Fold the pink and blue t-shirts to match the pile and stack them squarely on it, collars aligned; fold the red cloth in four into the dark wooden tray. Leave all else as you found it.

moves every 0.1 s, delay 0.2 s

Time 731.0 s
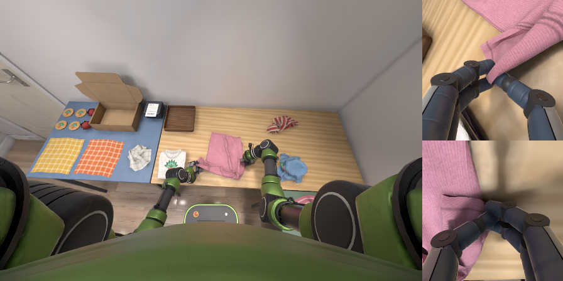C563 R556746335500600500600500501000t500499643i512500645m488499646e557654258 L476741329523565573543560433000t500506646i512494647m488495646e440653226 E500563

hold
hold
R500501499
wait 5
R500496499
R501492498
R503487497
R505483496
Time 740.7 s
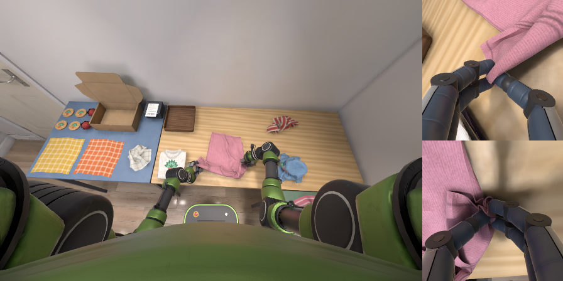C563 R558746333500600500600500492000t500489646i512504648m488504647e557654255 L476741329523565573543560433000t500506646i512494647m488495646e440653226 E500563

Rt500530481i500476485m500478486
R500502499
hold
Rt500529482
R499501499
hold
R499502499
R499502499
hold
R498501498
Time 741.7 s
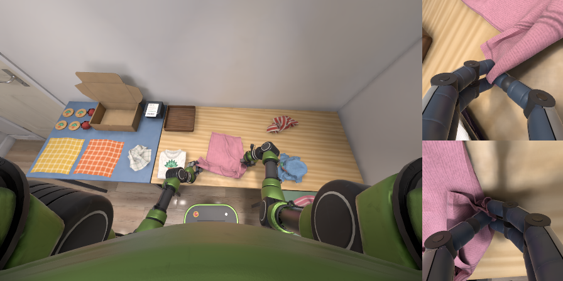C563 R557746333500600500600500492000t500491645i512502647m488503646e557654256 L476741329523565573543560433000t500506646i512494647m488495646e440653226 E500563

hold
R499502498
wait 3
R499501499
hold
hold
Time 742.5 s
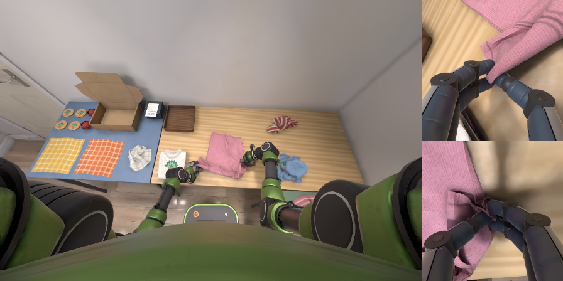C563 R557746333500600500600500492000t500491645i512503647m488503646e557654255 L476741329523565573543560433000t500506646i512494647m488495646e440653226 E500563

R500502499
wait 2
R500497499
R501494498
R502489497
R504484496
R505482496
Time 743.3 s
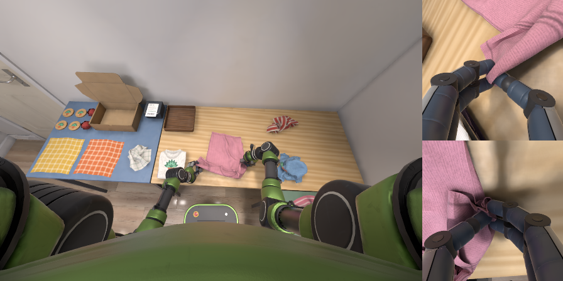C563 R557745333500600500600500492000t500491645i512502647m488503646e557654255 L476741329523565573543560433000t500506646i512494647m488495646e440653226 E500563

R507482496
R509485495502501500500
R510487494503501500500
R513489493504500500500
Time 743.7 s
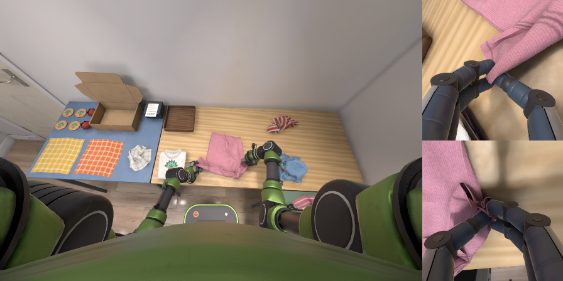C563 R558740332500600500600500492000t500491645i512502647m488502646e556655252 L476741329523565573543560433000t500506646i512494647m488495646e440653226 E500563

R515489493504500500500
R517490492504500500500
R518492492504500499500
R517494493504500499500
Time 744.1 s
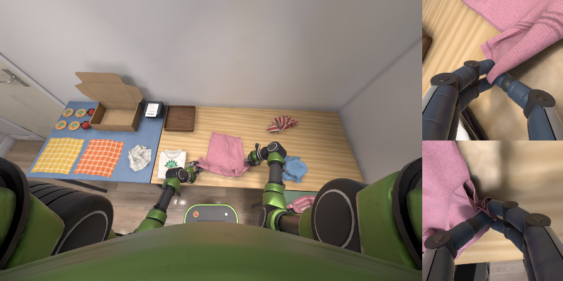C563 R562737330500600504600501492000t500491645i512502647m488502646e555655248 L476741329523565573543560433000t500506646i512494647m488495646e440653226 E500563

R514496494
R509498495
hold
hold
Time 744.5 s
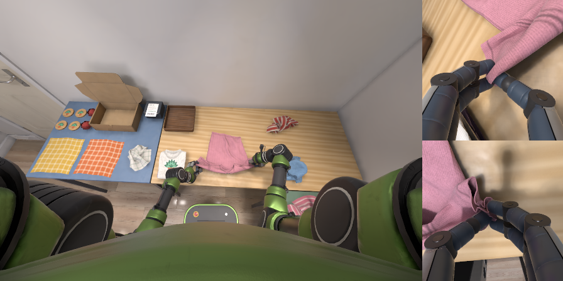C563 R568735329500600508600500492000t500491645i512502647m488502646e554655246 L476741329523565573543560433000t500506646i512494647m488495646e440653226 E500563

hold
hold
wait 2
R501496504501500500500 L500494503
R502492509503499500500 L500489508
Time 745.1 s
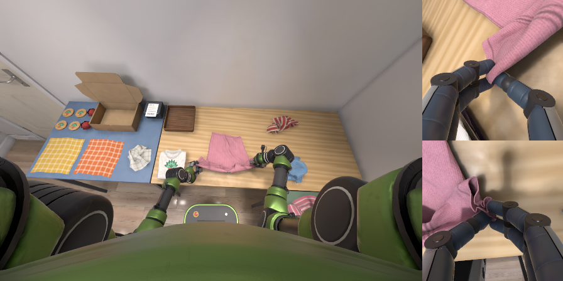C563 R569734328500600508600500492000t500491645i512502647m488502646e554655245 L476741329523565573543560433000t500506646i512494647m488495646e440653226 E500563

R503487517504499500500 L501480515
R503483522505499500500 L501475520
R504481526506499500500 L501470524
R504479527506498500500 L500468526
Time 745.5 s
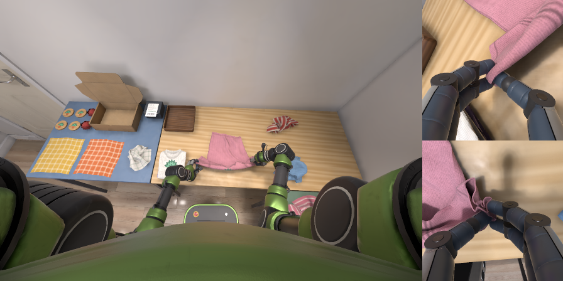C563 R570732332500599511600500492000t500491645i512502647m488502646e555655247 L476737332523565573543560433000t500506646i512494647m488495646e440653227 E500563

R504478527507498500500 L500467526
R504478527507498500500 L500467526
R503477527507499500500 L501468526
R503477527506499500500 L501468526
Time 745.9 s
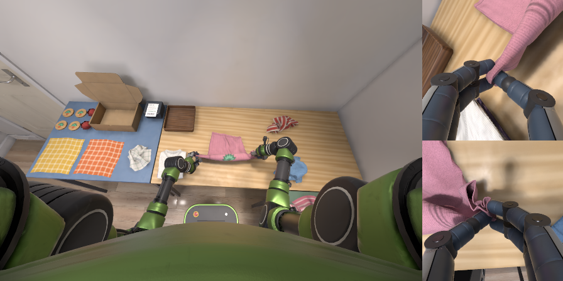C563 R571726340500598518600501494000t500491645i512502647m488502646e556655250 L476727340523565573543560433000t500506646i512494647m488495646e441654230 E500563

R503477527506499500500 L500468526501499500500
R503476527506498500500 L500468526
R503476527507498500500 L500468526
R503475526507498500500 L500468526
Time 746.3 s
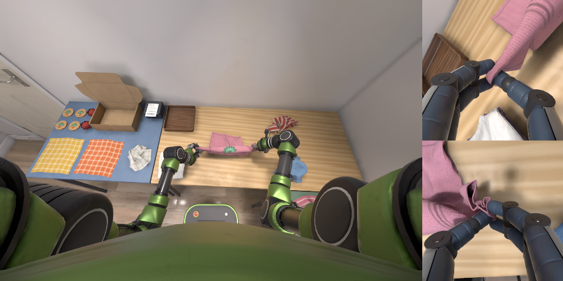C563 R572718350500597524600501496000t500491645i512502647m488502646e558654255 L476717349523564573543561433000t500506646i512494647m488495646e442654236 E500563

R503475526507499500500 L500468526
R502475526506499500500 L500468526
R502475526506499499500 L500467526
R502475526506499499500 L500467526
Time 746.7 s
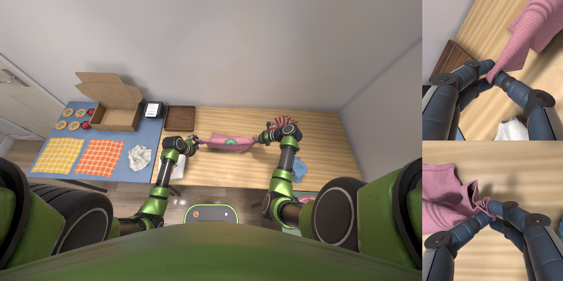C563 R573711358499595532600502498000t500491645i512502647m488502646e560654259 L476707357523564573543561433000t500506646i512494647m488495646e443655242 E500563

R502474526506499499500 L499468526
R502473526506500500500 L499468526
R502472526506500500500 L499468526
R501472525507499500500 L500467526
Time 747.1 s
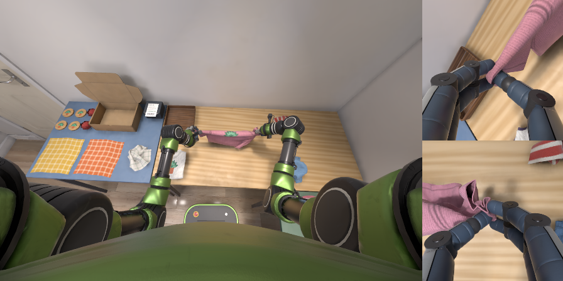C563 R573703367500593537600501499000t500491645i512502647m488502646e561653264 L476697366523564573543561433000t500506646i512494647m488495646e444655250 E500563

R501472525507499500500 L500467526
R501472525506499499500 L500468526
R501472525506499499500 L499468526
R501471525506499499500 L499468526
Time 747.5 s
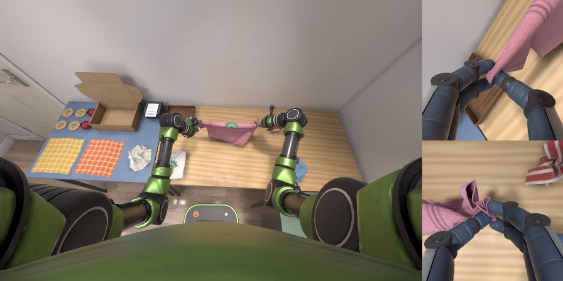C563 R574694376499590544600501499000t500491645i512502647m488502646e563651269 L476687375523564573543561433000t500506646i512494647m488495646e446654259 E500563

R501471525506499500500 L499468526
R501471524506499500500 L499469525
R500475521505500500500 L499473521
R500480516504500500500 L499478516
